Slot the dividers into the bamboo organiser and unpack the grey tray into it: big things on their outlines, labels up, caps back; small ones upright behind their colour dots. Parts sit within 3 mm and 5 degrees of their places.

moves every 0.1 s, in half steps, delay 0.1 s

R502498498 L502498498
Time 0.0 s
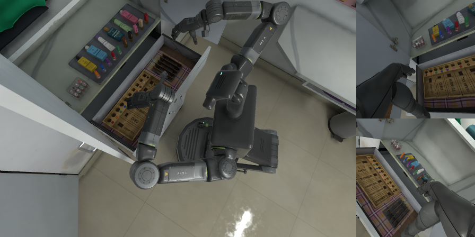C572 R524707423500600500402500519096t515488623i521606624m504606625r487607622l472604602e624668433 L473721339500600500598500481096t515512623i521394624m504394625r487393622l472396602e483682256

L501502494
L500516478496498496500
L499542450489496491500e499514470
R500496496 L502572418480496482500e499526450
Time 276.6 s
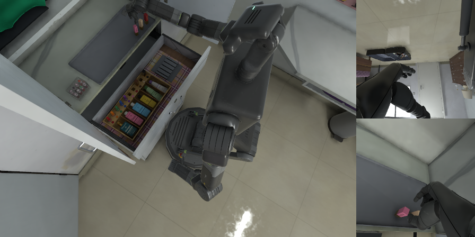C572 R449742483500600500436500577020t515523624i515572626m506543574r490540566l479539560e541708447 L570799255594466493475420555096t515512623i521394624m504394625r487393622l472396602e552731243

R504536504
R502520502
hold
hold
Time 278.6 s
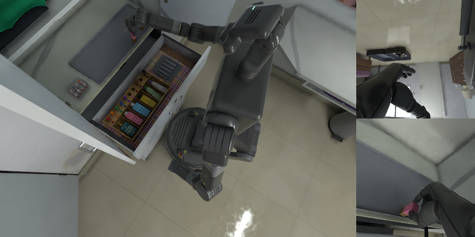C572 R447749464499600500432499574006t515531624i516561625m506543568r491540560l479539555e542714441 L570799255594466493475420555096t515512623i521394624m504394625r487393622l472396602e552731243

R486502396500488500500m500500497r500501497l500501498e491516473
R485504394498488500500e487516469
R484508396498488498500m500500497l500501498
R486522400500490498500m500501498r499501499
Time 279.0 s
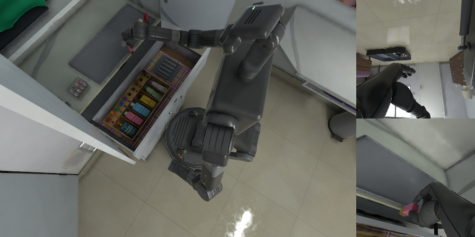C572 R444750441499600500426500568006t515531624i516561625m507543565r491541557l479540552e540719434 L570799255594466493475420555096t515512623i521394624m504394625r487393622l472396602e552731243

R486540402500490500500
R487550406498490500500
R487552410498490500500m500501499r500501499l500501499
R489556412500490500500
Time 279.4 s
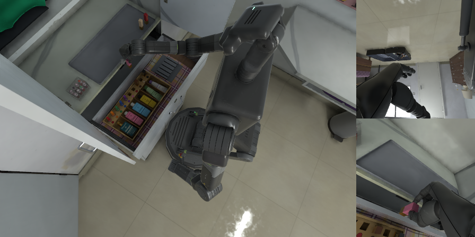C572 R442759421500600500422500562007t515531624i516561625m507544563r490541557l478541551e538723425 L570799255594466493475420555096t515512623i521394624m504394625r487393622l472396602e552731243

R489558414500490500500
R488564416500490500500
R488568422500490502500
R491574433500492502500e490506459
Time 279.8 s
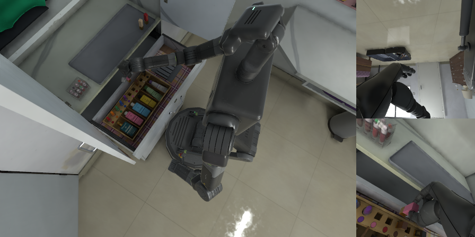C572 R440772402500600500417500556007t515531624i516561625m507545563r490542556l478542551e536726414 L570799255594466493475420555096t515512623i521394624m504394625r487393622l472396602e552731243

R492574443498494500500e488504461
R494560459498496500500e489502469
R498542476
R499522492
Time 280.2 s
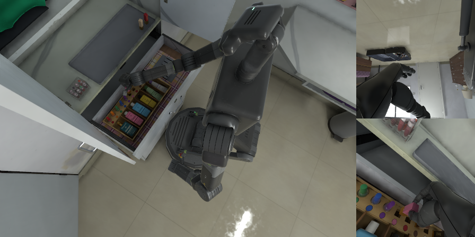C572 R439787391500600500415500553007t515531624i516561625m507545563r490542556l478542551e534727405 L570799255594466493475420555096t515512623i521394624m504394625r487393622l472396602e552731243

R500508498
hold
R500500502500498500500t503517495r500501500
hold
R500500502500500500500
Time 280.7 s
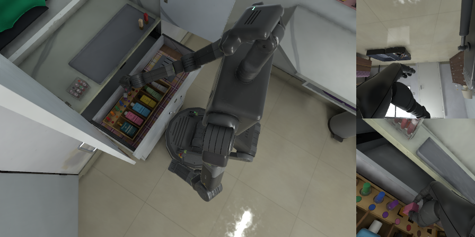C572 R439788390500600500415500552007t515531624i516561625m507545563r490542556l478542551e534728404 L570799255594466493475420555096t515512623i521394624m504394625r487393622l472396602e552731243

hold
R500502502500502500500
R500504502500504500500
R500508500500506500500
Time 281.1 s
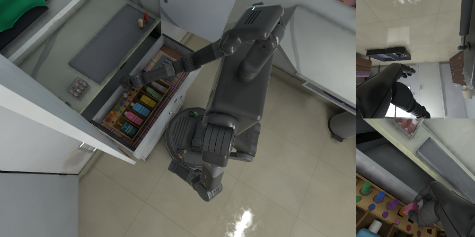C572 R439788390500600500415500553007t516531624i516561625m507545563r490543556l478542551e534728404 L570799255594466493475420555096t515512623i521394624m504394625r487393622l472396602e552731243

R500512500
R500516502502502502500
R500520502
R502526502500500500500
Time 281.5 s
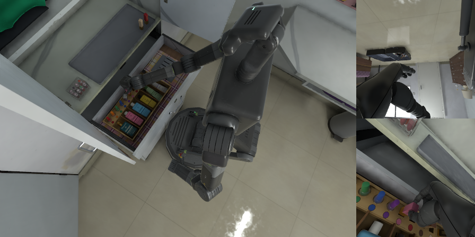C572 R439791390499600501417499555007t516531624i516561625m507545563r490543556l478542551e533728402 L570799255594466493475420555096t515512623i521394624m504394625r487393622l472396602e552731243

R500526502
R500516502
hold
hold
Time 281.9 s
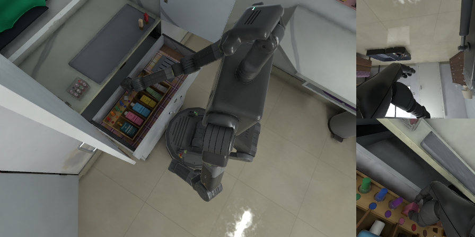C572 R439795390499600501417499555007t516531624i516561625m507545563r490543556l478542551e533727401 L570799255594466493475420555096t515512623i521394624m504394625r487393622l472396602e552731243

hold
Rt501509498i501491497
R500502502t499500500i500499500
Rt500499500i500501500
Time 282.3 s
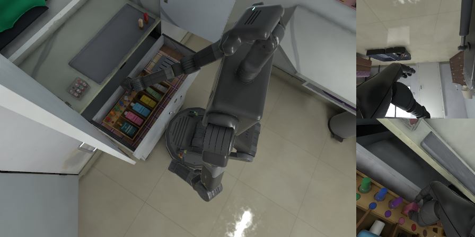C572 R439795390499600501417499555008t516530624i516561625m507545563r490543556l478542551e533727401 L570799255594466493475420555096t515512623i521394624m504394625r487393622l472396602e552731243

Rt500499500i500502500
Rt500499500i500502500
Rt500498500i500503500
Rt500495500i500506500m500499504r500498503l500499503
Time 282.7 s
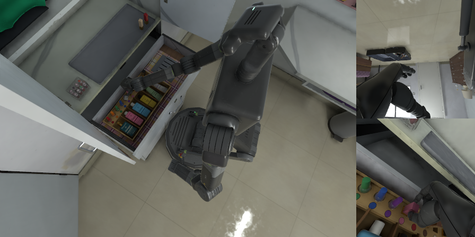C572 R439796390499600501417499555011t516528624i516563626m507545563r490543556l478542551e533727401 L570799255594466493475420555096t515512623i521394624m504394625r487393622l472396602e552731243

Rt500497500i499505500m500498507r500497504
Rm500498507r500498506l501498506
Rm500500506l500499503
R500486502t499498500i499503500m500500502
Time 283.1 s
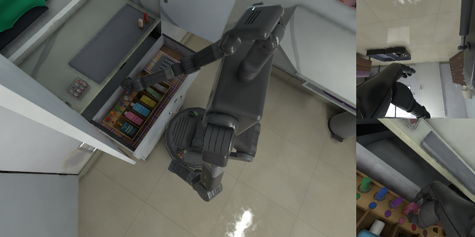C572 R439796390499600501417499555016t516525624i515569626m507543569r490540560l478540554e533727401 L570799255594466493475420555096t515512623i521394624m504394625r487393622l472396602e552731243

R500462504m500500502r500500502l500500502
R504446524i500502500m500500502r500500502
R511442555t500499500r500500502
R516442580498498498500m500501502r500500502l501500502
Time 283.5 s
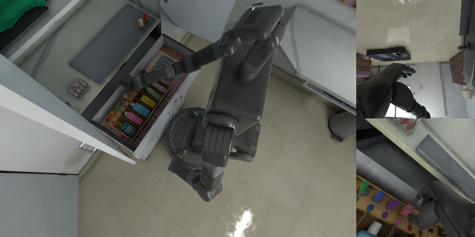C572 R439789392499600501416499555019t515523624i515571626m507543572r490540564l478539557e534728404 L570799255594466493475420555096t515512623i521394624m504394625r487393622l472396602e552731243

R515442588498496500500
R515442592500496500500e525488573
R517444590500496500500
R517444590500496498500
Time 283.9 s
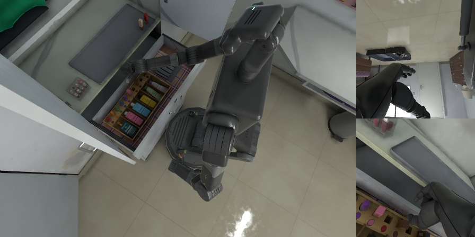C572 R442777410499600500415499553020t515523624i515572626m507544574r490540566l479539559e540727418 L570799255594466493475420555096t515512623i521394624m504394625r487393622l472396602e552731243

R517446590500496498500
R517448594500496500500
R517452594
R517454594500496500500
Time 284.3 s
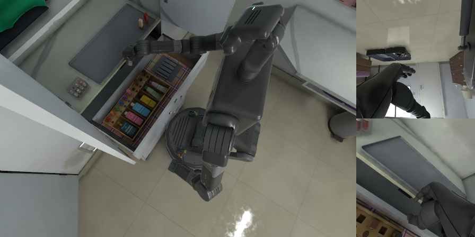C572 R446764432499600501414499550020t515523624i515572626m507544574r490540566l479539559e546722434 L570799255594466493475420555096t515512623i521394624m504394625r487393622l472396602e552731243

R516454596
R516456596500496500500e519464554
R518456598498496500500
R518456598
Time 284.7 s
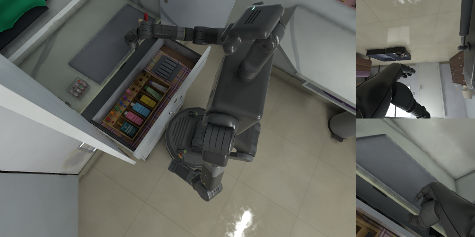C572 R449755449499600501412499548020t515523624i515572626m507544574r490540566l479539559e549717442 L570799255594466493475420555096t515512623i521394624m504394625r487393622l472396602e552731243

R516456596500496500500
R518464596
R518474598500496500500
R518488600500496500500
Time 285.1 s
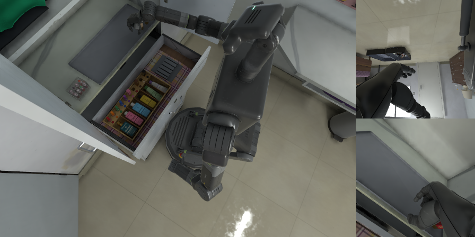C572 R453747470499600500411500546020t515523624i515572626m507544574r490540566l479539559e552710451 L570799255594466493475420555096t515512623i521394624m504394625r487393622l472396602e552731243

R518500600500496500500
R517510588
R511512565502498500500
R506508537
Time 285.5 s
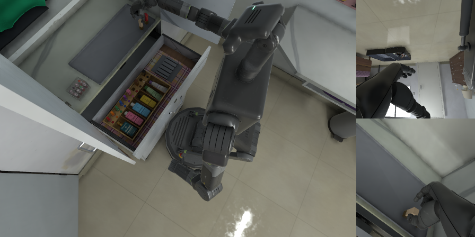C572 R457747493500600499410500543020t515523624i515572626m507544574r490540566l479539559e551703456 L570799255594466493475420555096t515512623i521394624m504394625r487393622l472396602e552731243

hold
R500500502
hold
hold
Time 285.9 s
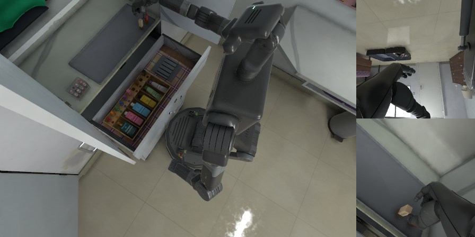C572 R457747496499600500410499543020t515523624i515572626m507544574r490540566l479539559e551703456 L570799255594466493475420555096t515512623i521394624m504394625r487393622l472396602e552731243

hold
hold
R498500496
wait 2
R498498500
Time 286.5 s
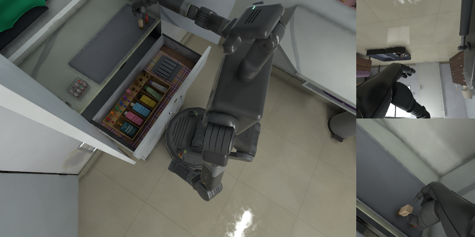C572 R457748496499600500410499543020t515523624i515572626m507544574r490540566l479539559e551703456 L570799255594466493475420555096t515512623i521394624m504394625r487393622l472396602e552731243

hold
R498500500t500503500i500496500
R500514498t500505500i500494500
R500528498498498498500t500505500i500494500
R500534498t500505500i500494500
R498528498500500500500t500504500i500494500
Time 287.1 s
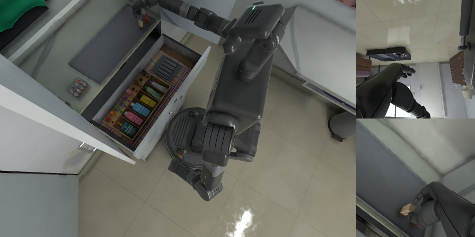C572 R457752496500600499409500542012t515527624i515566626m507544574r490540566l479539559e551704455 L570799255594466493475420555096t515512623i521394624m504394625r487393622l472396602e552731243

R500516500t500504500i501493500
Rt500500499i500498500
Rt500506498i501492497m500500499
Rt501513496i502487495m500500497r500500497l500500497
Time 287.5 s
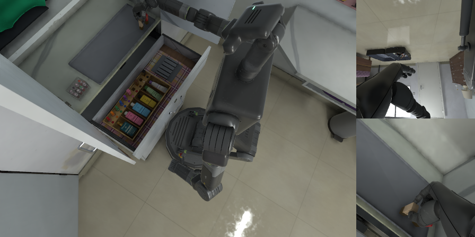C572 R457754495500600500409500542009t515529624i515562626m507544574r490540566l479539559e550705454 L570799255594466493475420555096t515512623i521394624m504394625r487393622l472396602e552731243

Rt502518495i503483494
Ri503485495m500500497r500500497
Rt502518495m500500497r500500497l501501498
R498498500i502484494m500500497l501501498
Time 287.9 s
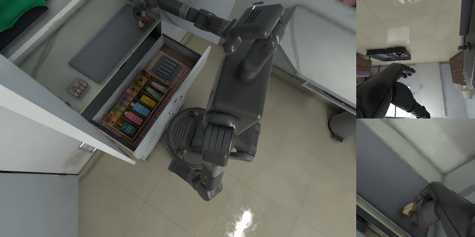C572 R457755496500600500409500542007t515531624i517561626m507544570r490540562l479540556e550705454 L570799255594466493475420555096t515512623i521394624m504394625r487393622l472396602e552731243

Rm500500497r500500497l500501498
R498498500
Rm500500497r500501497l500500498
hold
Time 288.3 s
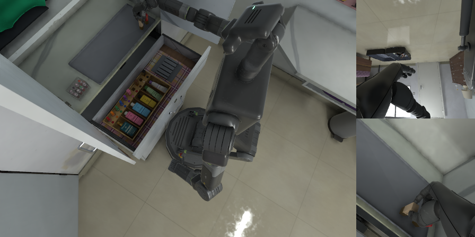C572 R457754496500600500409500542007t515531624i515561625m507544567r490540559l479541554e550705454 L570799255594466493475420555096t515512623i521394624m504394625r487393622l472396602e552731243

R498488496m500500497r500501498l500501498
R499470488
R499466466m500501498r499501499l500501498
R497480431500502500500
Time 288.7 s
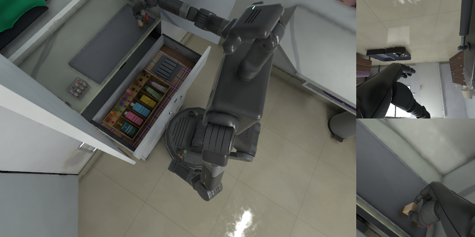C572 R457750492500600500409500542007t515531624i515561625m507545564r490541557l478542552e552705455 L570799255594466493475420555096t515512623i521394624m504394625r487393622l472396602e552731243

R495496405500504500500
R495500395500504500500r500501499
R495500395500504500500
R494500397498504498500e504522482
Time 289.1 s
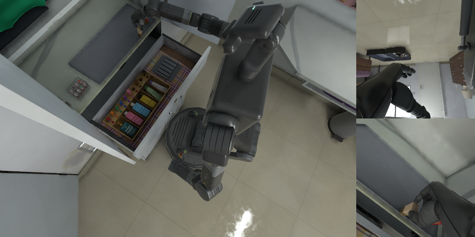C572 R457749472499600500411499545007t515531624i515561625m507545563r490542556l478542551e556711452 L570799255594466493475420555096t515512623i521394624m504394625r487393622l472396602e552731243

R494510397498504498500e498524478
R494526401500504500500e497530472
R495542407500504500500
R497552411
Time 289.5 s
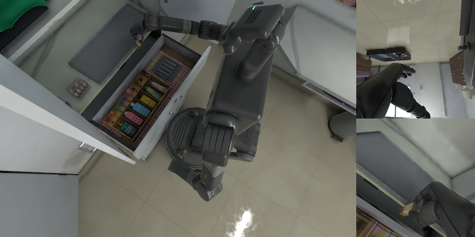C572 R456754451500600500412500548007t515531624i515561625m507545563r490543556l478542551e556717446 L570799255594466493475420555096t515512623i521394624m504394625r487393622l472396602e552731243

R494556415498502500500
R494560415498504500500
R496562417
R498566423500504500500
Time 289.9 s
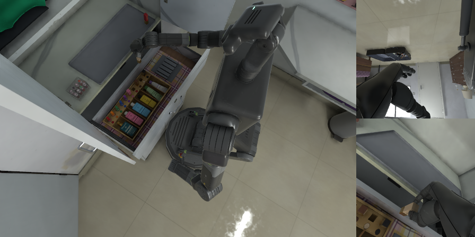C572 R456767432500600499413500550007t515531624i515561625m507545563r490543556l478542551e555725436 L570799255594466493475420555096t515512623i521394624m504394625r487393622l472396602e552731243

R497574433
R496580441500502500500
R498572458
R498554476
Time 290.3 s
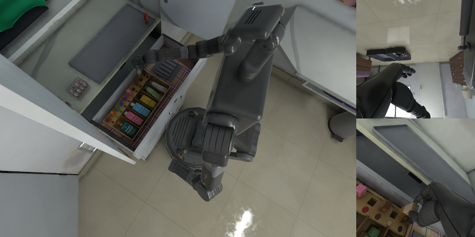C572 R456781421500600499414500552007t515531624i515561625m507545563r490543556l478542551e554730428 L570799255594466493475420555096t515512623i521394624m504394625r487393622l472396602e552731243

R499534490
R500516498
hold
hold
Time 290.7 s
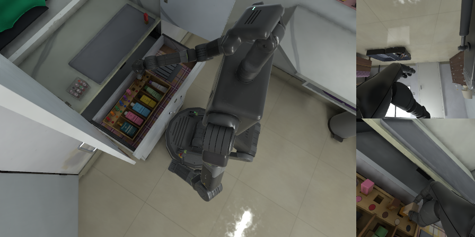C572 R456788418500600500414500552007t515531624i515561625m507545563r490543556l478542551e554731424 L570799255594466493475420555096t515512623i521394624m504394625r487393622l472396602e552731243

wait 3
R500500502
hold
hold
R500500502
hold
R500500502500502500500
R500504502
R500508500498504498500
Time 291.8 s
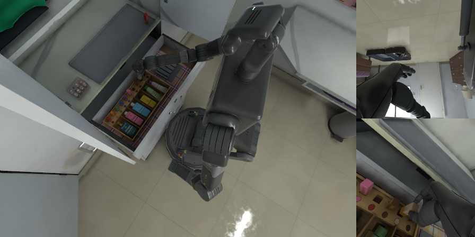C572 R456788419500600500415500552007t515531624i515561625m507545563r490543556l478542551e554732424 L570799255594466493475420555096t515512623i521394624m504394625r487393622l472396602e552731243

R500512500
R498514502
R498518502
R500522502e496498500
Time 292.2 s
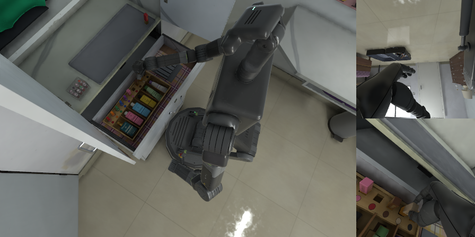C572 R456791419501600499416501553007t515531624i515561625m507545563r490543556l478542551e553732422 L570799255594466493475420555096t515512623i521394624m504394625r487393622l472396602e552731243

R500524500500502500500e496500500
R500524502e496502496
hold
R500504502
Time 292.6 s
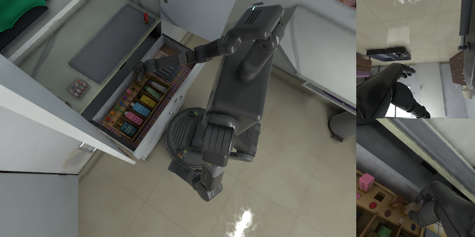C572 R456795419501600499416501554007t515531624i516560625m507545563r490543556l478542551e553732422 L570799255594466493475420555096t515512623i521394624m504394625r487393622l472396602e552731243

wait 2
Rt501509498i501492498
Rt499500500i500499500
Rt500499500i500501500
Rt500499500i500501500
Rt501499500i500502500
Rt500498500i499503500
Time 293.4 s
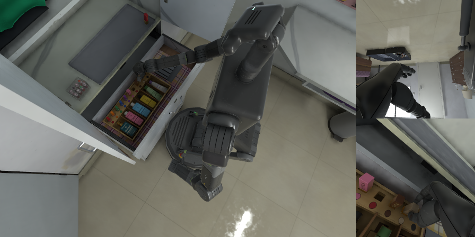C572 R456796419501600499416501554011t515528625i515562626m507545563r490543556l478542551e553732422 L570799255594466493475420555096t515512623i521394624m504394625r487393622l472396602e552731243

Rt500495500i500507500m500498503r500500503l500499503
Rt500496500i500505500m500500504r500499504
Rt500498500m499499507r500498507l501498506
Rm499500506l500499503
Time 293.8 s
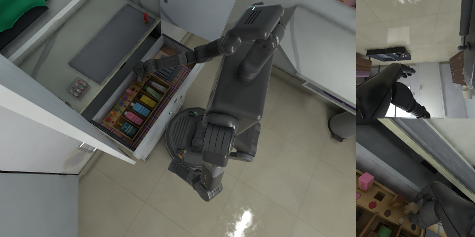C572 R456796419501600499416501554017t515524625i515568626m507544566r490542558l478541553e553732422 L570799255594466493475420555096t515512623i521394624m504394625r487393622l472396602e552731243

R498488502t500501500m500500503r500500503
R500466502m500500502r500500502l500500502
R502446520t500498500i500502500m500500502r500500502
R505438549500502500500m500500503
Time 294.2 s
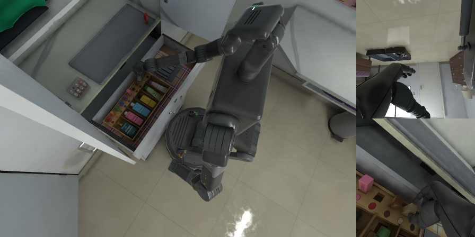C572 R456791419501600499416501554017t515525625i515569626m506544571r490541564l478540557e554731424 L570799255594466493475420555096t515512623i521394624m504394625r487393622l472396602e552731243

R507434573500504500500r500500502l500500502
R508434581500504500500
R508436583500504500500l501500501
R508438581500504500500l501499501
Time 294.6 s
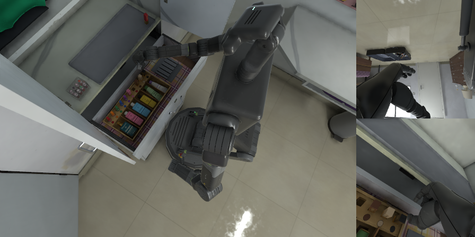C572 R457779432500600499417501556020t515522625i515571626m506544574r490541566l478540559e556728432 L570799255594466493475420555096t515512623i521394624m504394625r487393622l472396602e552731243

R508438583500504500500e507466551
R510440583500504498500
R509440587500506500500
R507440587500506500500
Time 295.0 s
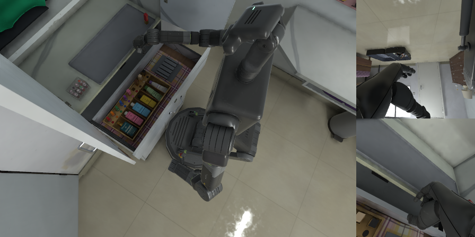C572 R459764452500600499419501559020t515522625i515571626m506544574r490541566l479539560e558720444 L570799255594466493475420555096t515512623i521394624m504394625r487393622l472396602e552731243

R507442585500504500500
R509444587500504500500
R511450590500506500500
R511456594500506500500
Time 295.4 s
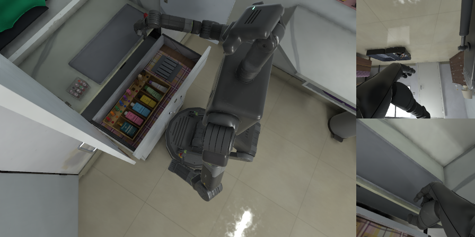C572 R461753468500600499421501561020t515522625i515571626m506544574r490541566l479539560e558715450 L570799255594466493475420555096t515512623i521394624m504394625r487393622l472396602e552731243

R508468595502504500500
R510480600502506500500
R510492600502506500500
R510500600502506500500
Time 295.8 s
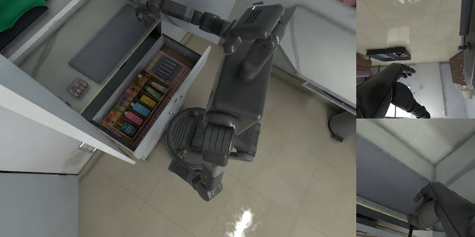C572 R463747488500600499424500564020t515522625i515571626m506544574r490541566l479539560e557708455 L570799255594466493475420555096t515512623i521394624m504394625r487393622l472396602e552731243

R509504585
R508504563500504500500
R504502537
hold
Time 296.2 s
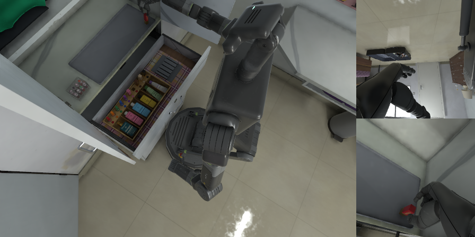C572 R465747508500600499426501567020t515522625i515571626m506544574r490541566l479539560e553702457 L570799255594466493475420555096t515512623i521394624m504394625r487393622l472396602e552731243

R498500500
R498500498
hold
R498506498502502500500t500506500i500493500
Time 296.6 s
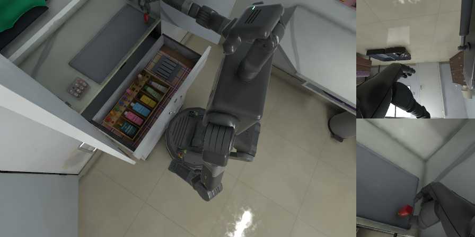C572 R465747508500600499426500567020t515522625i515571626m506544574r490541566l479539560e553703457 L570799255594466493475420555096t515512623i521394624m504394625r487393622l472396602e552731243

R498522496
R498532496500504500500t500505500i500493500
R500532498t500505500i500493500
R500524498t500504500i501493500
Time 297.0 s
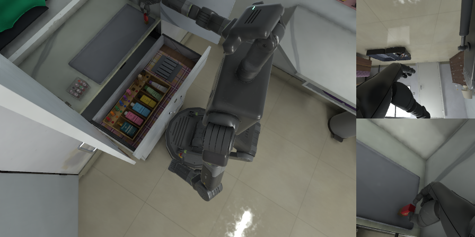C572 R465752508500600500428500569011t515528625i515564626m506544574r490541566l479539560e552704455 L570799255594466493475420555096t515512623i521394624m504394625r487393622l472396602e552731243

Rt500500499i500496499
Rt500506498i501492497m500500499r500500499l500500499
R498502500t501514496i502486495m500500497r500500497l500500497
Rt502519494i503484494l501500497
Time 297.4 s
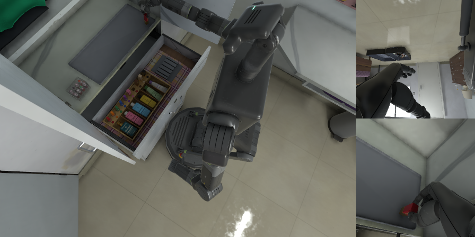C572 R465755508500600500428500569009t515528624i516560625m506544573r490541566l479539559e552705455 L570799255594466493475420555096t515512623i521394624m504394625r487393622l472396602e552731243

Ri503484494m500500497r500500497
R498486496m500500497r500500497l501501497
R497462492t502517495i503483494m500500497r500500497
R491454467500498500500m500500497r500500497l500500498
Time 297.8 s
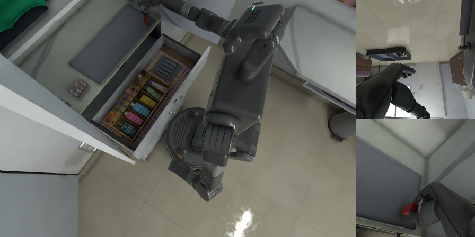C572 R465753507500600500428500569007t515530624i516560626m507544569r490540562l479539555e553704456 L570799255594466493475420555096t515512623i521394624m504394625r487393622l472396602e552731243

R483470428500496500500m500500497r500500497l500500498e518508502
R478490399500494498500
R477496391500494498500m500500497r500501497l500501498
R475498389500494500500
